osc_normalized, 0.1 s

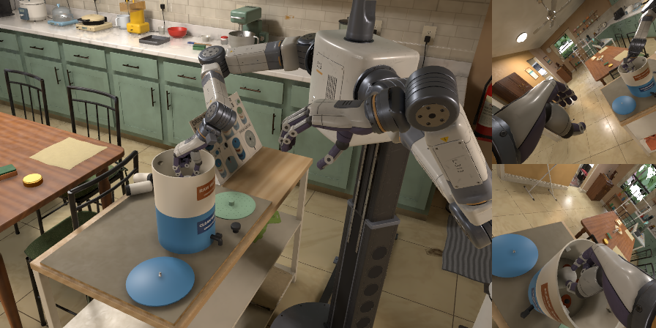R 511 -117 1089, 0 1 -100, 94 -33 0, 12, tips 13 28 124, 15 66 125, 7 43 68, -10 41 60, -21 40 55. L 393 428 1433, 30 -28 -91, -66 63 -41, 50, tips 15 -14 125, 21 -79 125, 4 -79 125, -13 -80 121, -27 -82 110. Base. Camera 707 1023 1776, -28 -83 -49, -95 31 3

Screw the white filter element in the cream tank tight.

[-0.001, 0.001, -0.007, 0.014, 0.010, -0.328, 1.00, 0.000, 0.000, 0.000, 0.000, 0.000, 0.000, 0.000, 0.000, 0.000, 0.000, 0.000, 0.000, 0.000, 0.000, 0.000, 0.000, 0.000, 0.000, 0.000, 0.000, 0.000, -0.04, 0.000, 0.000, 0.000, 0.000, 0.000, 0.000, 0.000, 0.000, 0.000, 0.000, 0.000, 0.000, 0.000, 0.000, 0.000, 0.000, 0.000, 0.000]
